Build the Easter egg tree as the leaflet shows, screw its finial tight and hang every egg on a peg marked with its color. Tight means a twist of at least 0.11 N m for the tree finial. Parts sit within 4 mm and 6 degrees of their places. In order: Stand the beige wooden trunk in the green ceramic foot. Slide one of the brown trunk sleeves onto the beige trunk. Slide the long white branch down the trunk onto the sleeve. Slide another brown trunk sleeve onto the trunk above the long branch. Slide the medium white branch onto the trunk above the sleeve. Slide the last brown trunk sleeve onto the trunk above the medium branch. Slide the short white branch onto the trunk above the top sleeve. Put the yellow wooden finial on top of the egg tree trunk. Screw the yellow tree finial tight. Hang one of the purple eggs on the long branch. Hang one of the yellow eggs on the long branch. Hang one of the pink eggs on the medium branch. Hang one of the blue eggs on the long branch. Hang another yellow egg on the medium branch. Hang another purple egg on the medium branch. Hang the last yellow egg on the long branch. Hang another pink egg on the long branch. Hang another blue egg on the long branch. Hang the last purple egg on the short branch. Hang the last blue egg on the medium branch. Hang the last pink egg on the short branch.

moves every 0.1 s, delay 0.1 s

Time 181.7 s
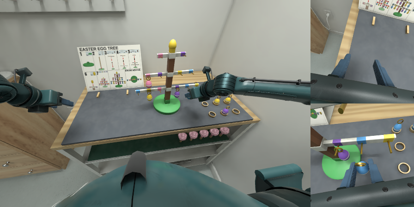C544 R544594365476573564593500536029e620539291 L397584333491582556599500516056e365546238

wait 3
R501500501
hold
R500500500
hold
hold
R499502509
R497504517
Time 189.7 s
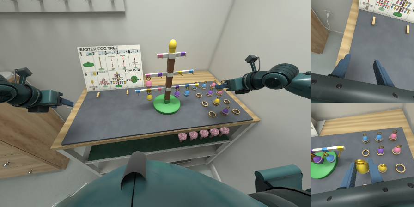C544 R578581365476567570594499533029e631542263 L397584333491582556599500516056e365547238

R447498494500499500500e491494532
R446493496e487490538 Le499498500
R446488498500499500500
R447484499
R450483499500499501500
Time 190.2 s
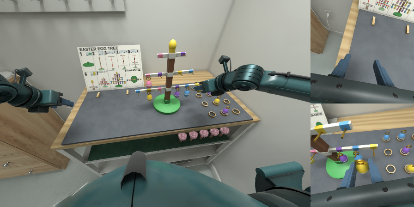C544 R549579362475567570594499535029e625538282 L397584333491582556599500516056e365546238

R460486500
R471489501
R484494500
hold
R500500500
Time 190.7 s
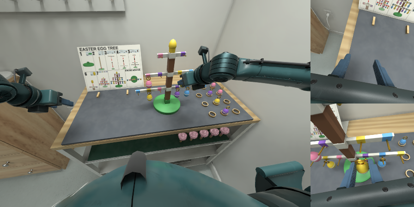C544 R530573362474567570594500535029e615534297 L397584333491582556599500516056e365546238

Re499497500
hold
hold
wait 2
R501499500
hold
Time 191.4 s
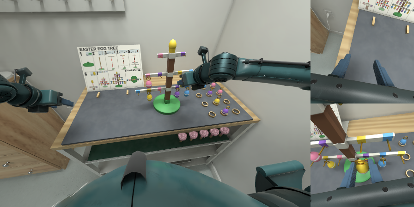C544 R530573362474567570593500535029e615533297 L397584333491582556599500516056e365546238

hold
hold
R498501510
R496503518
R496505520
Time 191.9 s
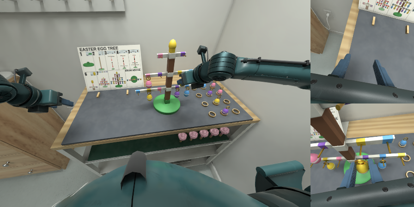C544 R530573365473567570593500536029e614533298 L397584334491582556599500516056e365546238

R497505518
R498505513
R498505509
R499504505
R500502502500500500510
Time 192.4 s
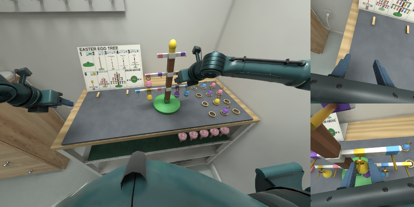C544 R528576372474567570593500536029e611534302 L397584333491582556599500516056e365546238

R500500500500500500509
hold
hold
hold
hold
R503498487
